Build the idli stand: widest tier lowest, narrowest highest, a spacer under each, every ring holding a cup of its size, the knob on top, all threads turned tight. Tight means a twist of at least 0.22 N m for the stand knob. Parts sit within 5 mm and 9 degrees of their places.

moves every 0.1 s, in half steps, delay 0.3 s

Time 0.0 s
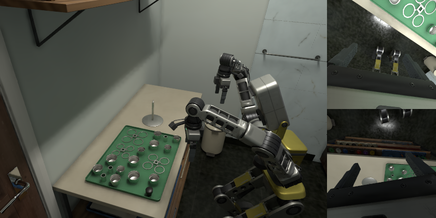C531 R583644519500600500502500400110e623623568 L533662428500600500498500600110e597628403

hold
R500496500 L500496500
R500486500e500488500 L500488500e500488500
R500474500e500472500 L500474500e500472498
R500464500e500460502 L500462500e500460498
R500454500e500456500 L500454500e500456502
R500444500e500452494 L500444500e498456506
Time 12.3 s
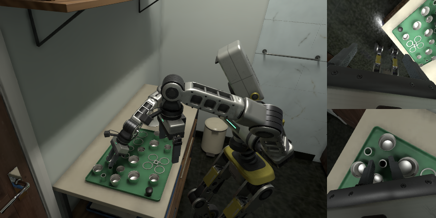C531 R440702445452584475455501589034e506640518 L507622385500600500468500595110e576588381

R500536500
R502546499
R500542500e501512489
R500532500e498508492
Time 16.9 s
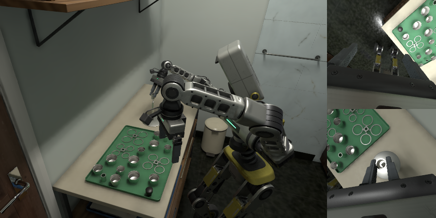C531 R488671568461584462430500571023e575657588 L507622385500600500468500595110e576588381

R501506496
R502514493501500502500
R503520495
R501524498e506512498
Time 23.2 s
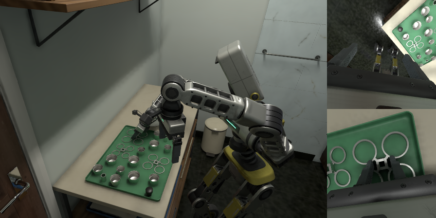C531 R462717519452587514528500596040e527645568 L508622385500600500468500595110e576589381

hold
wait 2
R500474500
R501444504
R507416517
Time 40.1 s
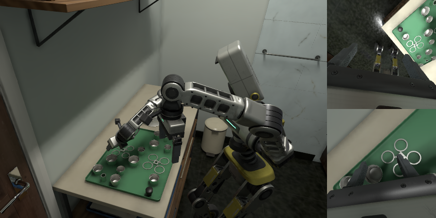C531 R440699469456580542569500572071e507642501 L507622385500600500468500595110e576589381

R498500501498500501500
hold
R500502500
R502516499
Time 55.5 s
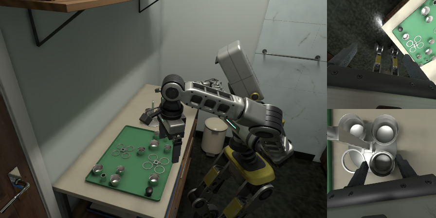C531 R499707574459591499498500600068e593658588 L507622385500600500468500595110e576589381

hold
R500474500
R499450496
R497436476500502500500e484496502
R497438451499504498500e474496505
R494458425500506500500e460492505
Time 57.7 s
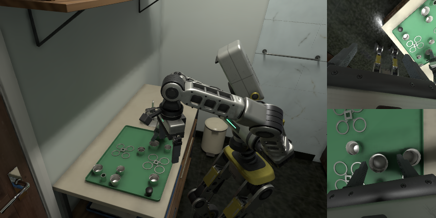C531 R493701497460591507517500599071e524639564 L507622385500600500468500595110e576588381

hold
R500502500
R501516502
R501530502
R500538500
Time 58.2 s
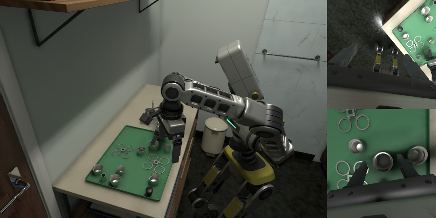C531 R493702496460591507517500599071e523638563 L507622385500600500468500595110e576588381

R500536500
R500528500
R500518500
R500510500
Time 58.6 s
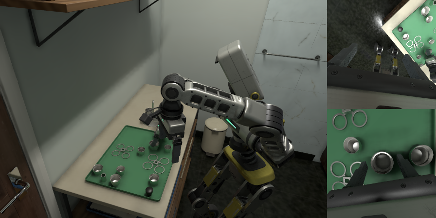C531 R493709496460591507517500599071e522641562 L507622385500600500468500595110e576588381

hold
hold
R500500500500500500476
hold
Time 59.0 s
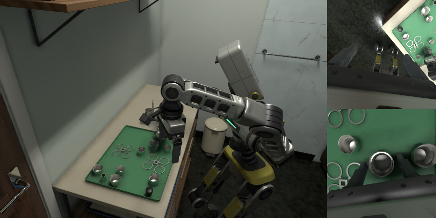C531 R493712496460591507517500599071e522642562 L507622385500600500468500595110e576588381

hold
hold
hold
hold
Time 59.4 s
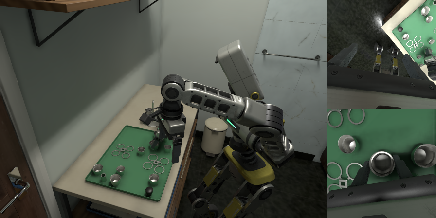C531 R493712496460591507517500599056e522642562 L508622385500600500468500595110e576588381

R502476499
R501452504500502500500
R500434523500510500500
R500432546500518500500
R501446572500526500500
R502466591500534500500
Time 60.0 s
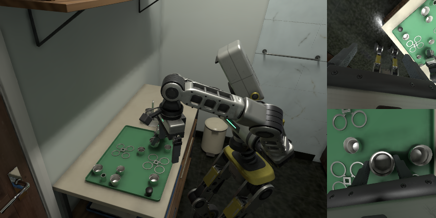C531 R493703498460591508520500598056e524640564 L507622385500600500468500595110e576588381

R501482595500536500500
R501488593502536499500
R502492591502536499500
R502494591500538500500
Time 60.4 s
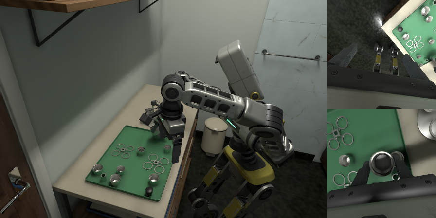C531 R494695515463592516541501591056e536640575 L508622385500600500468500595110e576588381

R502496591500538500500
R503500593502536499500
R503504595502536499500
R503506595501534502500e557520520
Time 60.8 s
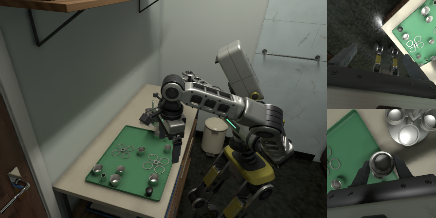C531 R494693535469592525564501577056e549643583 L508622385500600500468500595110e576588381

R503512578501526502500e545522513
R503516555502518499500
R499510527
R500504508
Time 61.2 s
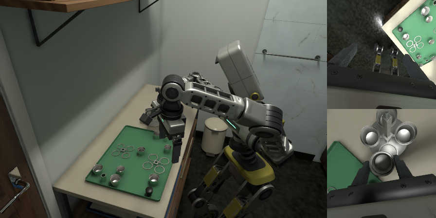C531 R495695554476591532580501559056e560647587 L508622385500600500468500595110e576589381

hold
hold
R500514500
R500528500
R500538500
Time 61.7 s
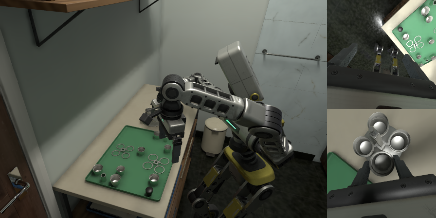C531 R495696558477591534583500556056e561648587 L508622385500600500468500595110e576589381

R500540500498500501500
R500534500
R502524499
R500512500
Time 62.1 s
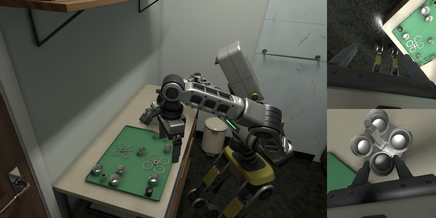C531 R495702558477591534583500556056e561647587 L507622385500600500468500595110e576589381

R500504500500500500514
R500502500
hold
R500500500
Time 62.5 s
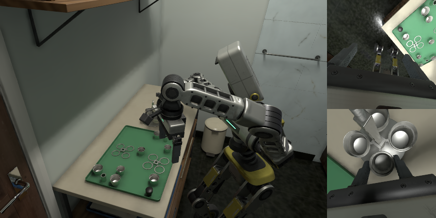C531 R495707558477592533583500556056e561647587 L508622385500600500468500595110e576589381

hold
hold
R510488485
R522476467
R531466448
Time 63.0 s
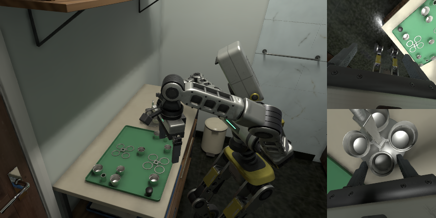C531 R495707558477592533583500556070e561647587 L508622385500600500468500595110e576589381

R537464432502500499486
R534472420502502501500
R529482411505502503468e421478468
R526492408507502504500e402468452 Le503494497
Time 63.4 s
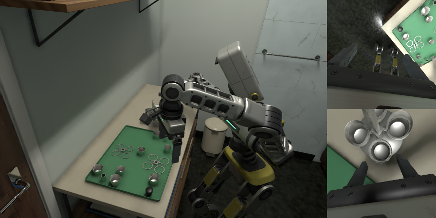C531 R501700547477591534583500556070e558647586 L508622385500600500468500595110e576589381

R524498406507502504500e393466436
R521504411507502504500e396470423
R520512416505502503500
R515518434505502503500
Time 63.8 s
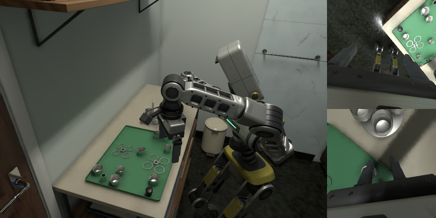C531 R507698528474589538583500555038e538641577 L508622385500600500468500595110e576589381

R509520456
R504514478
R500506494
hold
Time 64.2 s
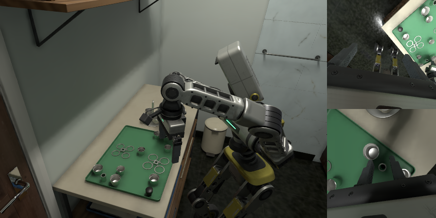C531 R510701514473586542584500554038e522638561 L507622385500600500468500595110e576589381

hold
R500518500
R499536498
R499544498
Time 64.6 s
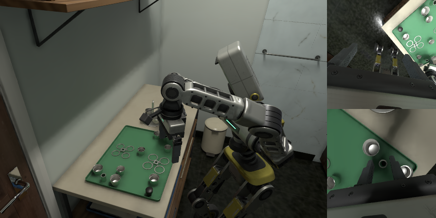C531 R510702513473587542584500554038e521638560 L508622385500600500468500595110e576589381

R499540498
R500532500
R500520500
R500512500
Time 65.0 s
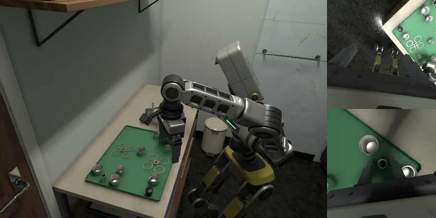C531 R510710513473587542584500554038e520642559 L507622385500600500468500595110e576589381

hold
hold
R498500501500500500475
hold
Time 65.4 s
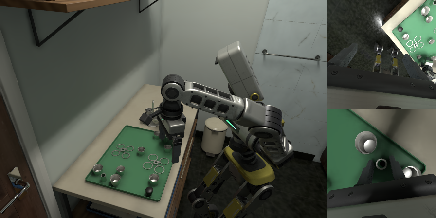C531 R510713513473587542584500554038e519644558 L507622385500600500468500595110e576589381

R500500500
hold
hold
hold
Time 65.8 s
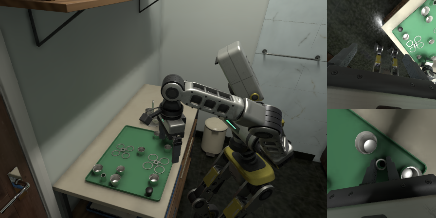C531 R510713513473587542584500554023e520644558 L507622385500600500468500595110e576589381

R500472500
R499444502
R488422518500496500500e527466530
R475416538500492500500e547466549
R458422557500490500500
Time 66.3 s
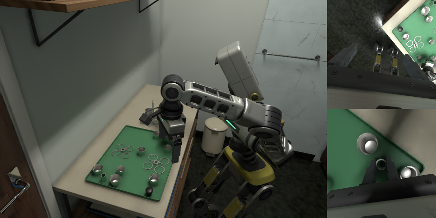C531 R510708513473587542584500554023e521641560 L507622385500600500468500595110e576589381

R447434571501486502500
R441440579501484502500
R441444580502484501500
R444444584502484499500
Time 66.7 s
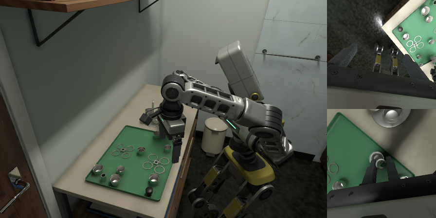C531 R502691524470587539580500560023e533638573 L507622385500600500468500595110e576589381

R451444586502482499500
R465444591501482502500
R478444593501484502500
R492450598502484499500
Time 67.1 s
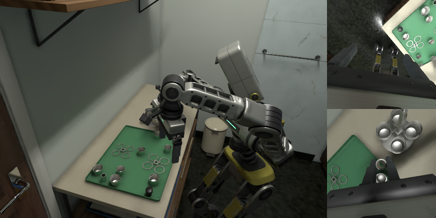C531 R490679542466587535572500570023e548642582 L507622385500600500468500595110e576589381

R501462595502486499500
R504490576502490501500
R501516549502492501500
R498518523
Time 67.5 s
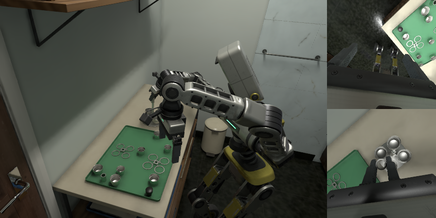C531 R488669562462587531564500577023e561648587 L507622385500600500468500595110e576589381

hold
hold
hold
R500506500e502508499
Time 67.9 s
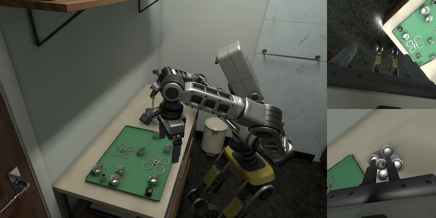C531 R488671569460586531561500579023e566651588 L507622385500600500468500595110e576589381

R500514500e502510499
R498520501
R500526500
R500526500
R500530500
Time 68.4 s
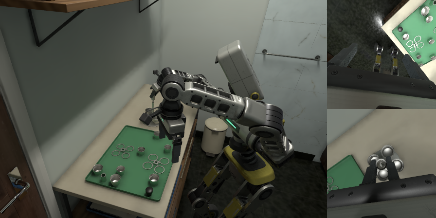C531 R488673569460586531561500579023e567652588 L508622385500600500468500595110e576589381

R499544498
R500564500
R501576502
R500576500e513506501
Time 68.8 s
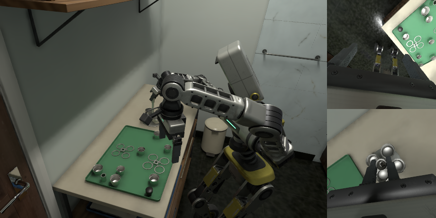C531 R488679569460586531561500579023e569653588 L508622385500600500468500595110e576589381

R500568500e508508500
R500554500498500501500
R500532500
R500512500500500500514
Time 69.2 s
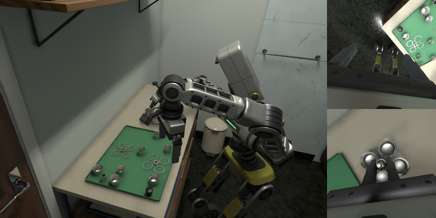C531 R488695569460586531561500579023e572654589 L508622385500600500468500595110e576589381

hold
R500500500
hold
hold
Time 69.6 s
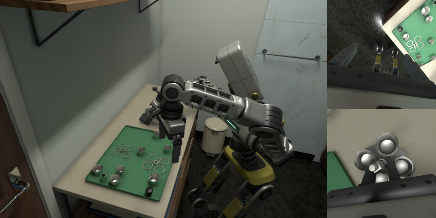C531 R488701569460586531561500579037e572653589 L508622385500600500468500595110e576589381

hold
R517486487
R534474472
R543464451
R539464431
R517472412
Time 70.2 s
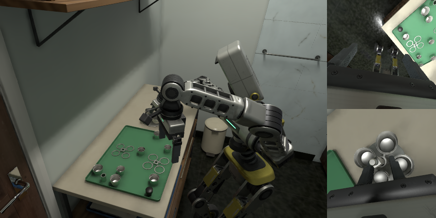C531 R491698566460586530561500580037e574654589 L507622385500600500468500595110e576589381

R495484400499500498500
R480492396
R475496395497496497500
R475498395497494497500
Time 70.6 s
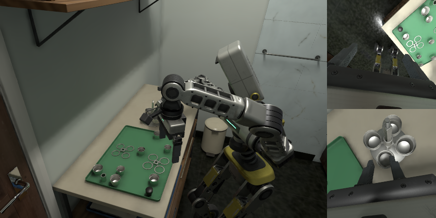C531 R495692549460586530561500579037e563649588 L508622385500600500468500595110e576589381

R477500394497492497500e398448439
R483502393497490497500
R487500392497488497503
R497506391496488495500
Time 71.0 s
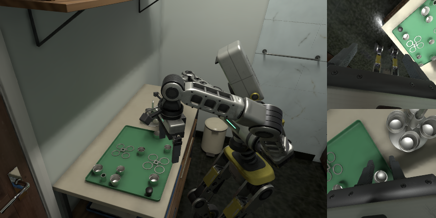C531 R490692526461588528558500582037e539639577 L507622385500600500468500595110e576589381

R503506391496488495500
R512508393496488495500e439480415
R518510393496488495500e446482411
R523514394497488497500e453490411
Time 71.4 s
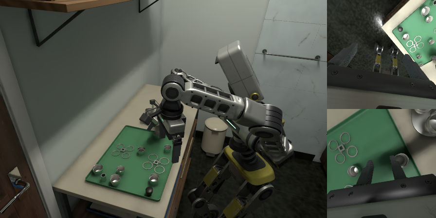C531 R489693503462589523551499586040e522632560 L507622385500600500468500595110e576589381

R525520396497488497500e459496405
R524526400497490497500
R523532409496492495500
R514536432497494497500
